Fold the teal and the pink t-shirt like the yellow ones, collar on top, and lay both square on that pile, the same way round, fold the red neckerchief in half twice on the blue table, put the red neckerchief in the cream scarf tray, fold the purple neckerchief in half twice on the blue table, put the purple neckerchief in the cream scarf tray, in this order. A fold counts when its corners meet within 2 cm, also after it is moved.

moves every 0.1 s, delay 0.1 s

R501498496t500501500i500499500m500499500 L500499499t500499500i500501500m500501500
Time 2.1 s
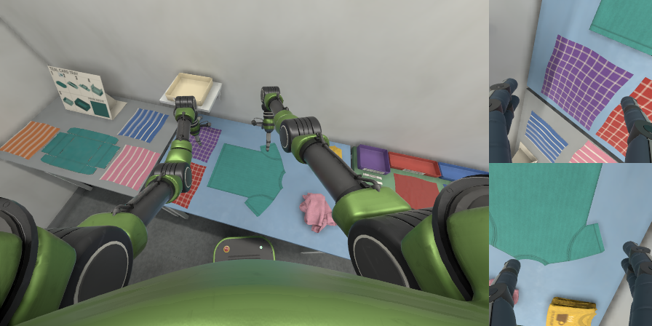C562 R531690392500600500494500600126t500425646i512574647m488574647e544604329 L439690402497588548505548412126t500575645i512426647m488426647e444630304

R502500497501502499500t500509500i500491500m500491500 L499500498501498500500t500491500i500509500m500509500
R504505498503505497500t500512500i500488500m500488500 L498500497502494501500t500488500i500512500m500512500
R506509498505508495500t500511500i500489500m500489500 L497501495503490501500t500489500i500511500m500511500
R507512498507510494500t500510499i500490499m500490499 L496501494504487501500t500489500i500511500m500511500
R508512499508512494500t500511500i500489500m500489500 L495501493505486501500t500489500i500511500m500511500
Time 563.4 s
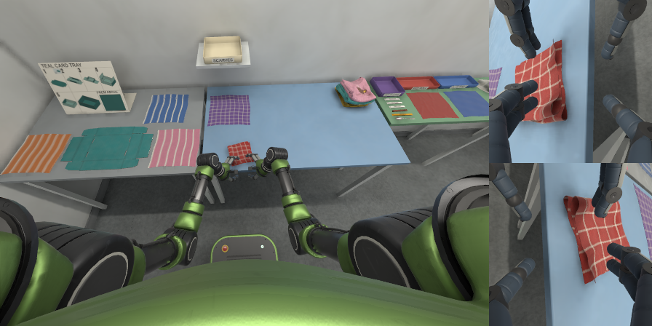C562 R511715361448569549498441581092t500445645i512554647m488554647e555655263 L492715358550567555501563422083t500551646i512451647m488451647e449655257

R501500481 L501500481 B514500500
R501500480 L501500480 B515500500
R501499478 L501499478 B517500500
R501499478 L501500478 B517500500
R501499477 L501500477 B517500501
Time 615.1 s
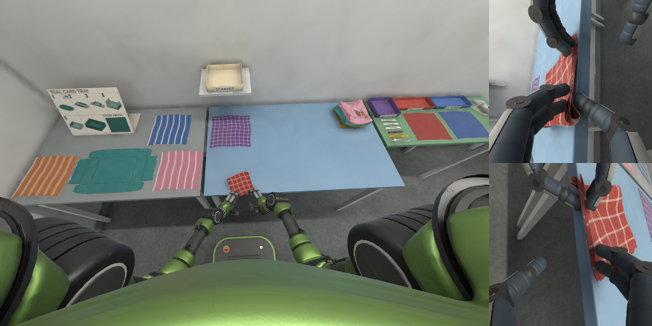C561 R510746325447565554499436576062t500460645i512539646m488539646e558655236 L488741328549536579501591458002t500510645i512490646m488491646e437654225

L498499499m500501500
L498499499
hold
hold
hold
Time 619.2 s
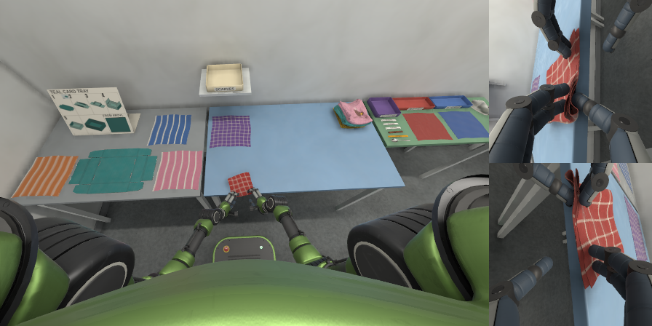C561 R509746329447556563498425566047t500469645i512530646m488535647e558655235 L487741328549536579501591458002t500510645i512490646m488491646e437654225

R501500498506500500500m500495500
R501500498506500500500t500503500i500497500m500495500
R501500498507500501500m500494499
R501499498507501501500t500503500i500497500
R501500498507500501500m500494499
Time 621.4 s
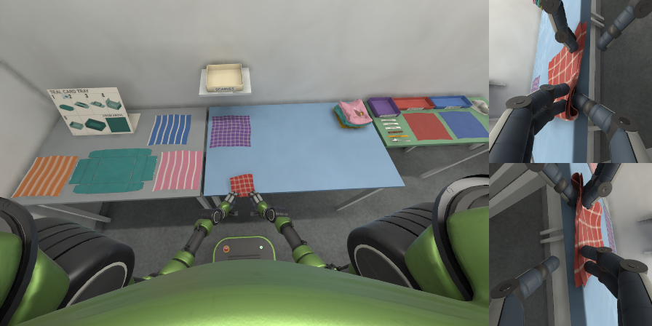C561 R510746328447538576499411545028t500477645i512521647m488524647e561654230 L487741328549536579501591458002t500510645i512490646m488491646e437654225

Rm500493498 L500501500t500503500i500497500m500496500
L500502500t500505501i500496501m500495501
Rm500492498 L500502500t500506501i500495501m500494501
L500502500499500500500t500505501i500495501
Rm500492498 L500502500t500504500i500496500m500496500
L500502500t500503500i500496500m500496500
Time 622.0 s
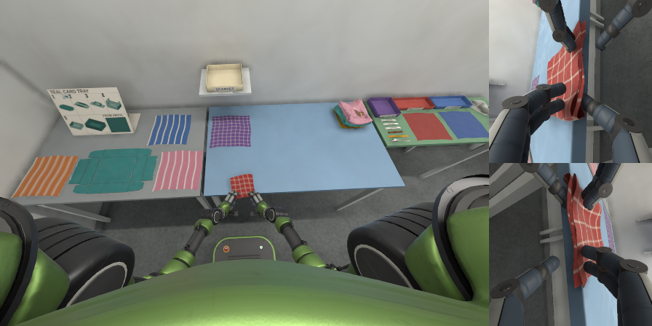C561 R510746328447538576499411545028t500477645i512521647m488523647e561654230 L487742328549537579501591458014t500516646i512485647m488485647e437654225

L500502500t500503500
Rm500491498 L500502500t500503500i500497500m500497500
Ri500499500m500495499 L500502501t500504500i500496500m500496500
R500500500499500500500t500504499i500496499m500494498 L500502500499500500500
R500498500498500500500t500503500i500497500m500498499 L499502500
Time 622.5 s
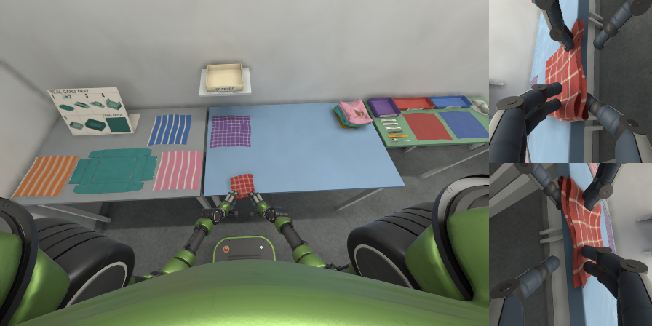C561 R510746328447538576499411545028t500477645i512521647m488523647e561654230 L487743328549537579501590457023t500521646i512481647m488480647e438654226

R501497501497500500500t500503499i500497499m500495499 L499501499498500500500
R501496501496500500500t500506498i500495498m500491498 L499500499498500500500t500501500i500498500m500499500
R501496501496500500500t500502501i500498500m500495500 L499498498497500500500m500499500
R500496500t500502501i500498501m500495500 L499497497497500500500t500502500m500498500
R500496500497500500500t500498501i500502501m500498500 L499497496496500500500
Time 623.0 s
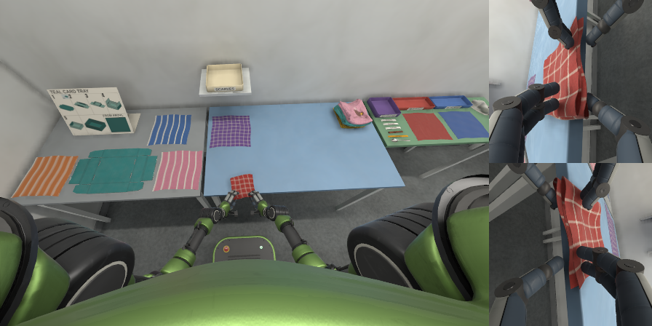C561 R510745328447542574499412548018t500483645i512516646m488520647e561654230 L487743328549539578501589455028t500523646i512478647m488478647e438655226

R500495500t500503499i500498500m500495499 L499497496496500500500t500502500i500498500m500498500
R500495500t500502500i500498500 L499497495495500500500
R500495500t500503499i500497499m500497499 L499497496495500500500t500502500m500498500
R499495499t500507498i500494498m500494498 L499496496495500500500
R499495499t500499500i500499500m500500501 L499496496495500500500t500502500i500498500m500498500
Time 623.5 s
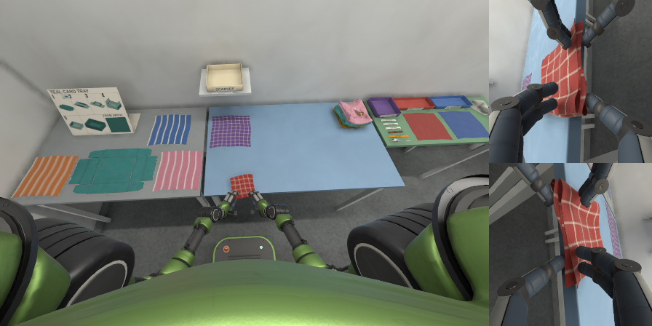C561 R510743328447543573499414550013t500485645i512514646m488516646e561654229 L487742326549544575501586449032t500526646i512476647m488476647e438654225

R499495499t500504499i500496499m500496499 L499496496495500499500
R500495499t500508497i500493498m500493498 L499496496495500499500t500502500i500498500m500498500
Rt500513494i500490496m500489495 L499497495495500500500t500501500
R500496499t500511495i500491497m500491497 L499497496495500500500t500501500i500498500m500498500
Rt500508497m500493498 L499497496496500500500t500501500
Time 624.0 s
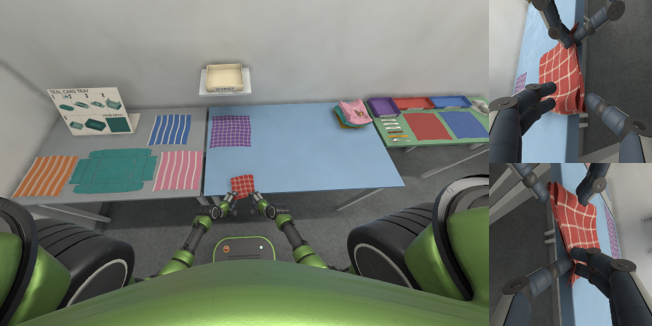C561 R510741328447543573499414550000t500493642i512508644m488509644e561654228 L486741325549549572501583444037t500528646i512474647m488474647e438654224

L499497496496500500500
Ri500493498 L499497496496500500500t500501500
R500500498t500508496i500492497m500493497
L499498498498500500500
Rt500509496
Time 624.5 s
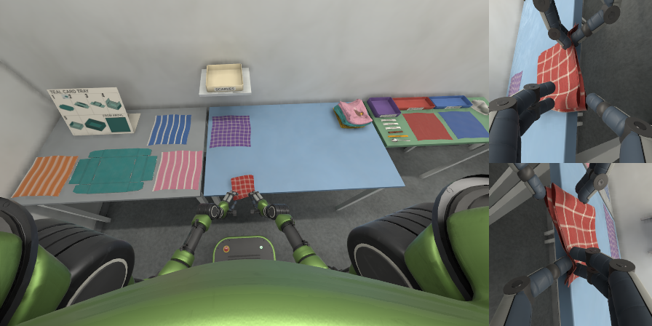C561 R510741328447543573499414550000t500494642i512508645m488508644e561654228 L486740323549552570501579439039t500529646i512472647m488472647e438654223

hold
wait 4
R500499500
R500497500
R500496501501500500500
R500495501i500492497
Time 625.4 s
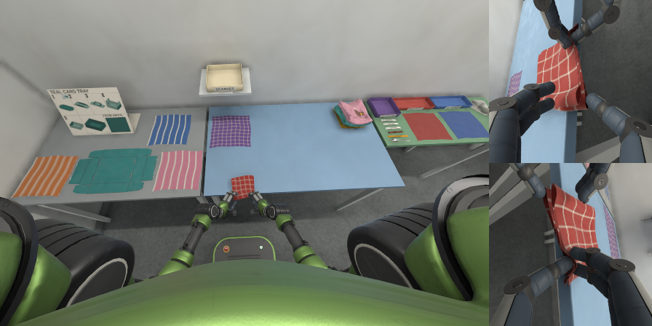C561 R510741328447543573499414550000t500494642i512508645m488508644e561654227 L486740323549553569501579439039t500529646i512472647m488472647e438654223

R500494501502499500500
R500493501503499500500
R500492501
R500492501503500501500
R500492501
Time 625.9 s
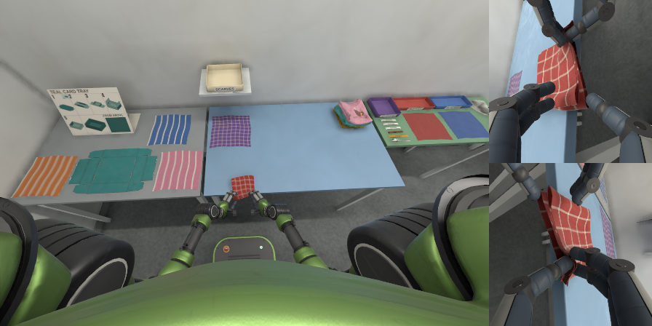C561 R510738328446541574499412548000t500494642i512508645m488508644e562653226 L486740323549553569501579439039t500529646i512472647m488472647e438654223

R500492501503501501500
R500492502503500500500
R500492501503500500500
R500493501503500500500
R500493501
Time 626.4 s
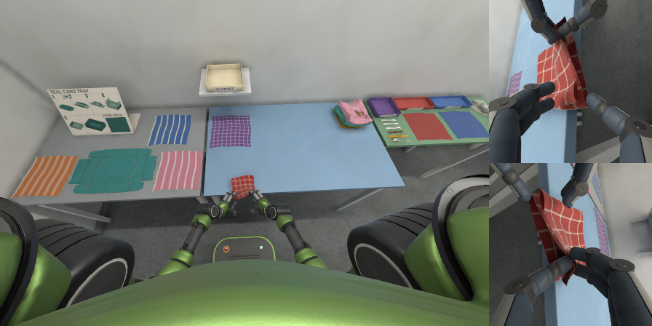C561 R510735329446538575499411545000t500494642i512508645m488508644e562653225 L486740323549553569501579439039t500529646i512472647m488472647e438654223

R500493501502500500500
R500493501502500500500
R500494501502500500500
R500495500502500500500
hold
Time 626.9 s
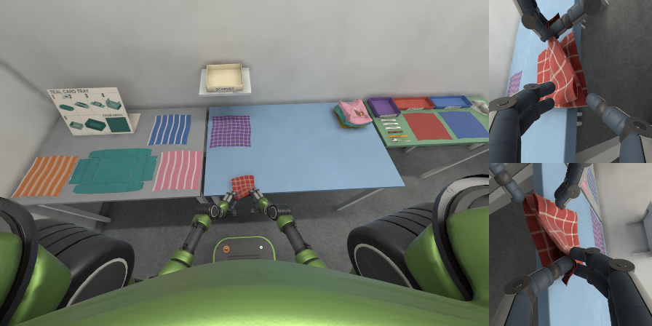C561 R510733329446536576499409542000t500494642i512508645m488508644e562653224 L486740323549553569501579439039t500529646i512472647m488472647e438654223

R500498500
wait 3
R501501500
R501502500
R501503500499500500500
R501504500
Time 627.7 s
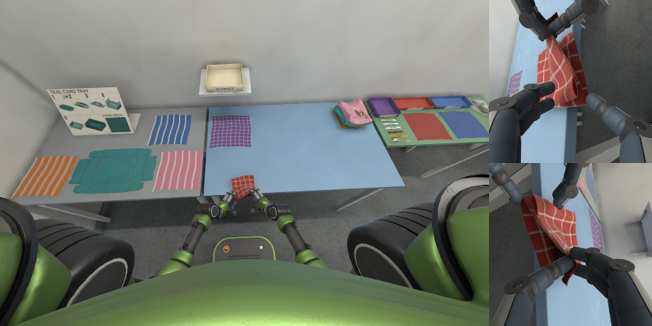C561 R510733330446535577499409541000t500494642i512508645m488508644e562653224 L486740323549553569501579439039t500529646i512472647m488472647e438654223

R501504500
R502505500499500500500
R502505500498500500500
R502506500
R502506500498500500500
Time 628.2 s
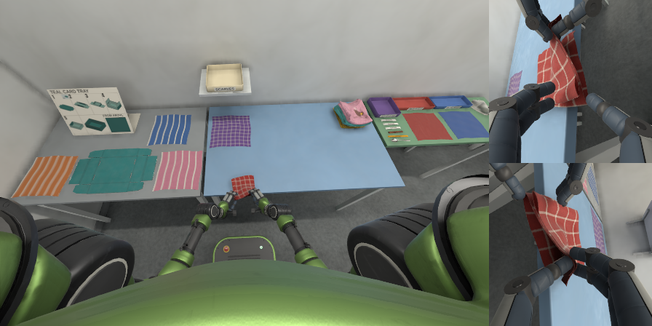C561 R510734330446536576499410543000t500494642i512508645m488508644e562653224 L486740323549553569501579439039t500529646i512472647m488472647e438654223

R502506500498500500500
R501506500497500500500
R501505500497500500500
R501505500497500500500
R502505499497500500500
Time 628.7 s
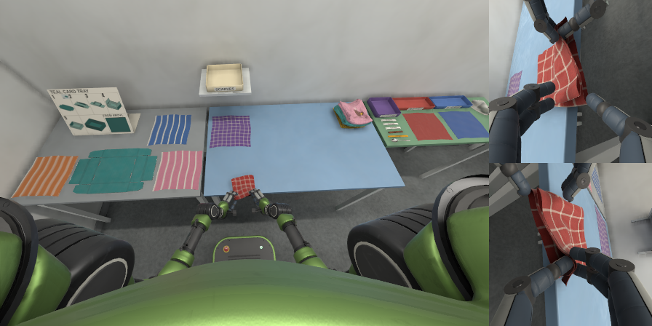C561 R511737330446539575499411546000t500494642i512508645m488508644e561653226 L486740323549553569501579439039t500529646i512472647m488472647e438654223

R501505499497500500500
R501504499497500499500
R501504499497500499500
R501503499
R501502499498500500500
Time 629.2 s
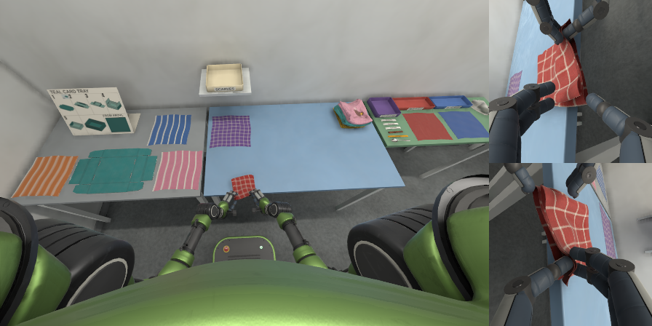C561 R512739330447542573499413549000t500494642i512508645m488508644e560654227 L486740323549553569501579439039t500529646i512472647m488472647e438654223

R500501499
hold
hold
R500501499
R500502499
R499503499
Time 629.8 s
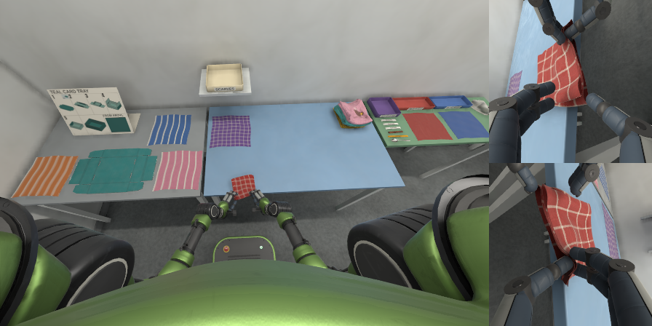C561 R512740330447543573499414551000t500494642i512508645m488508644e560654228 L486740323549553569501579439039t500529646i512472647m488472647e438654223

R499503499
R499504499
R499504499 Lt500502500i500498500m500498500
R499504499 L501500499499500500500
R499504499 L502500498498500500500t500503500i500497500m500497500
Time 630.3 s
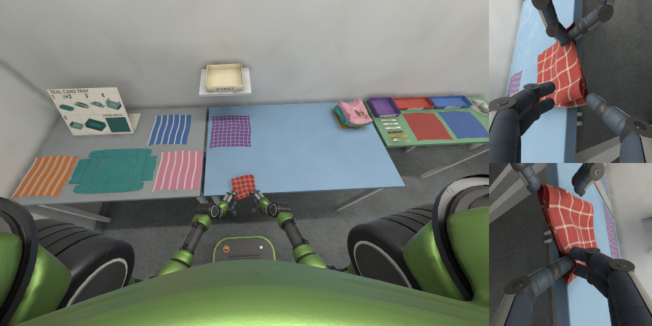C561 R511741329447543573499414551000t500494642i512508645m488508644e560654228 L486740323549553569501579439040t500529646i512472647m488472647e438654223

R499504499t500504498i500495498m500495499 L503500498497500500500t500503500i500497500m500497500
R499504499501500500500t500497502i500501501m500501501 L503500497496500500500t500503500i500497500m500497500
R500504499t500492503i500505502m500504502 L504500498496500500500t500503500i500496500m500496500
R500504499t500491504i500507502m500506502 L504500498496500500500t500503500
R501504499501500500500t500492502 L505500498496500499500t500505500i500495500m500495500
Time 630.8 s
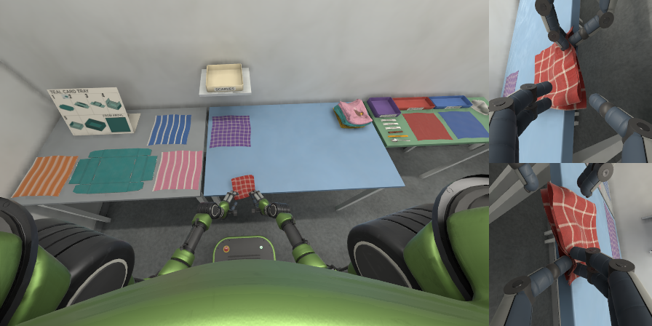C561 R511742329447543573499413550000t500492643i512509646m488510645e560654229 L487740322549555567501577436048t500533646i512468647m488468647e438654224

R500504499t500494501i500505500m500506501 L505500498495500499500t500503500m500497500
R500503499500500500500t500497500 L506500499495500499500t500504500i500495500m500495500
R500502499498500500500t500497500i500503500m500505500 L506501500495500500500t500503500
R500502498496500500500m500504500 L507502501495500500500t500503500
R500501498495500500500t500497500i500504500m500505500 L508504502495500500500t500503500i500497500m500497500
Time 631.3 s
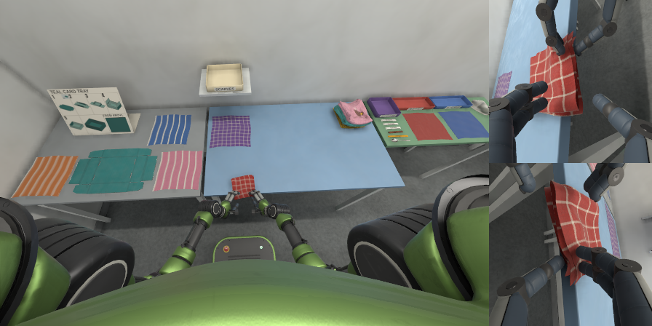C561 R511744329447543573499413550017t500483646i512516646m488518647e560654229 L489740322550559564502573431059t500538646i512462647m488463647e438654226

R500501498494500500500i500503500m500502500 L509506502495500500500
R500501498494500500500t500496500i500504500m500502500 L509507503496500500500t500502500m500498500
R500501498494500500500i500503500 L507507503497500500500
R500501497494500500500t500496500i500504500m500502500 L505507502497500500500t500501500
R500501497493500500500t500496500i500504500m500502499 L503507501
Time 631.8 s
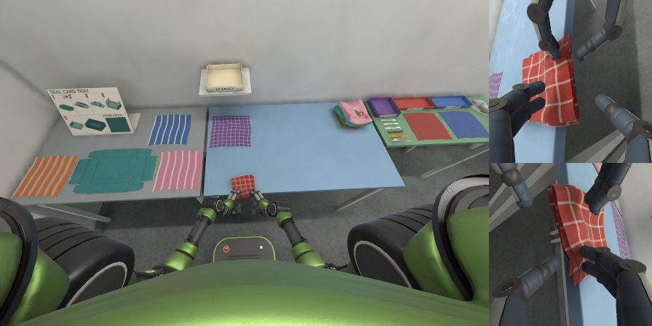C561 R511745328447548570499417556026t500479646i512520647m488522647e559654230 L492742323550563560502568427064t500541646i512460647m488460647e439655230

R500501497492500500500t500496500i500504500m500503499 L502506500
R500501497491500499500t500496500i500504500m500503499 L501506499
R500501497491500499500t500496500i500504500m500503499 L500505500
R500500496491500499500t500496500i500505500m500504500 L500505500
R500500496491500500500t500496500m500504500 L500505500
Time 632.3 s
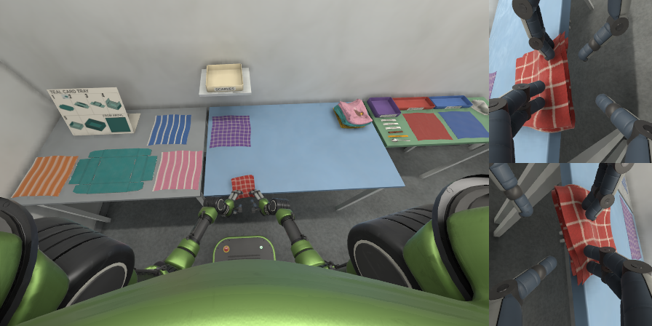C561 R511745327447555564499424565037t500473646i512526647m488528646e559655232 L493745323550564559502567426065t500542646i512460647m488460647e440656232

R500500496492500500500t500496500i500504500m500504500 L500505499
R500500497493500500500 L500504499
R500500498495500500500
hold
Rm500498500
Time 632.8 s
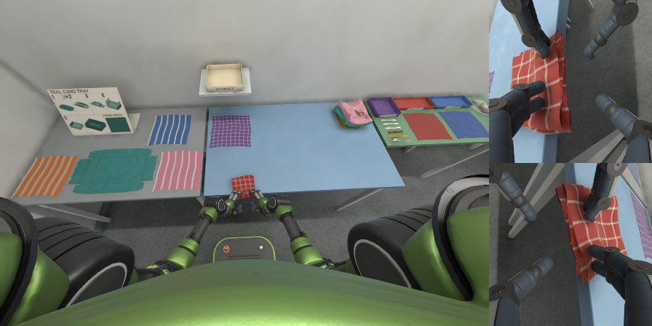C561 R511745325447562558499431572047t500468646i512530647m488534646e558655233 L493747323550564559502567426065t500542646i512460647m488458647e440656233

R500500499m500497500 Lm500501500
hold
Rm500496500
Ri500501500 L500500500
Rm500495500 L500500501
R500500500499500500500t500499500 L500500502t500501500i500499500
L500500503
R500500501i500501500 L500500503499500500500i500498500
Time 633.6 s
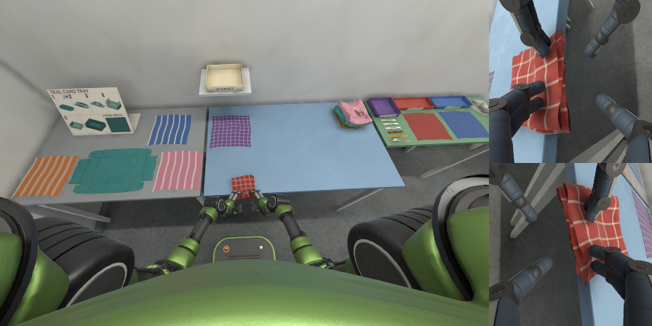C561 R511745326447562558499432573048t500468646i512531647m488534647e558655234 L493747324550564559502567426066t500542646i512460647m488458647e440656233

Rt500499500 L500500503t500501500
R500501502499500500500t500499500i500501500 L500500503t500501500
R500501502i500501500 L500501503499500500500
Rt500499500i500501500 L500501504t500501500m500500499
R500501502499500500500t500499500i500501500 L500501505498500500500t500501500
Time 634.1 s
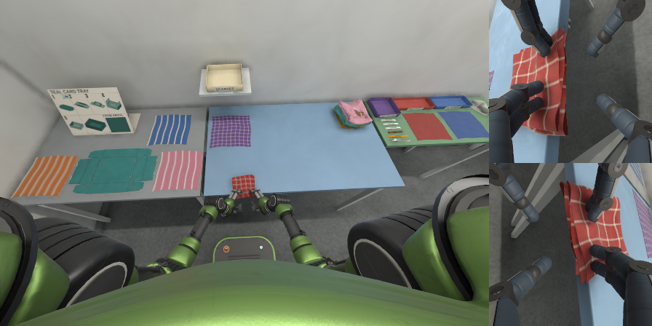C561 R511745326447563557499432573049t500467646i512532647m488533647e558655235 L493747325549564559502567425068t500543646i512458647m488458647e440656235

R500501503t500498500i500502500m500497500 L500500505t500502500i500498500
R500501503498500500500m500498500 L500500506i500498499
R500501503 L500500505m500500501
Rm500499500 L499500505499500500500
R499502502t500499500i500501500m500499500 L499500504t500501500i500499500m500499501
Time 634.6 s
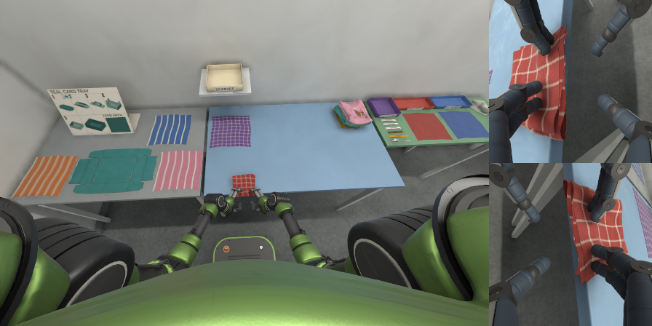C561 R511745327447563556498433574052t500465646i512534647m488533647e557655235 L492747327549565558502566425071t500545646i512457646m488456646e441656237

R499502502498500500500m500499500 L499500505498500500500
Rt500498500i500502500m500499500 L500500505t500501500m500499501
R500501502m500499500 L500500505t500501500i500499500
R500501502m500499500 L500500505499500500500t500501500i500499500
R500501503499500500500m500499500 L500500505t500501500
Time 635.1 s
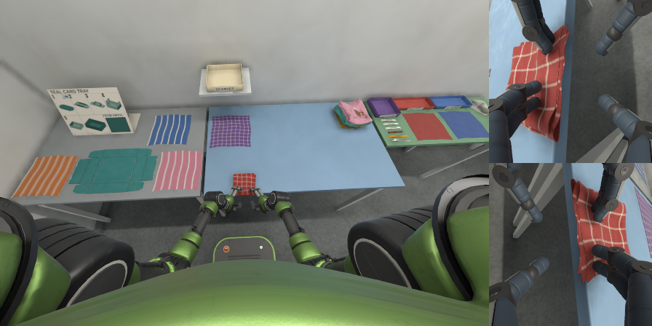C561 R511746328447564555498434575055t500463646i512535647m488536646e557656237 L492747329549566557502564423074t500546646i512456647m488454647e442656239

R500501503498500500500t500499500i500501500m500499500 L500500505498500500500t500501500i500499500m500501500
Rm500499500 L500500504t500501500i500499500
R500501502t500499500i500502500m500499500 L500500504t500501500
Rt500499500m500499500 L499500504t500501500i500499500
R500501502499500500500t500499500m500499500 L499500504499500500500t500501500i500499500m500500499
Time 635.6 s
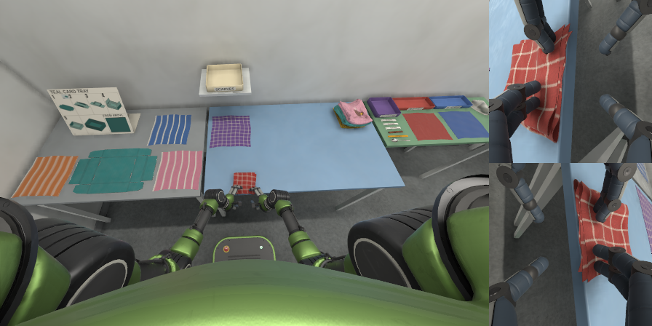C561 R511746329447565555498435576058t500462646i512536647m488537646e557656238 L492747330549567556502563422076t500547646i512455647m488453647e443656241

Rt500499500m500499500 L500500504t500501500
Rt500499500i500501500m500499500 L500500504i500499500
R500501501499500500500 L500500503499500499500m500501500
R500500501 L500500503
R500499501m500499501 L500499501
